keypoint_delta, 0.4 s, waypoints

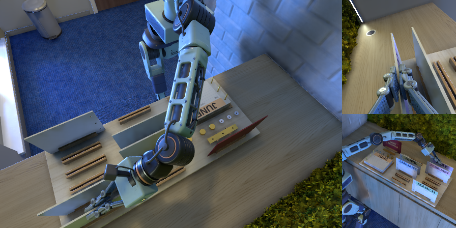R -184 531 9, -73 55 -40, -48 0 88, 3. Base. Camera 687, 2 87 49, 100 -3 0

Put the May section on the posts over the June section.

R538368515492500514496496506 B500500500
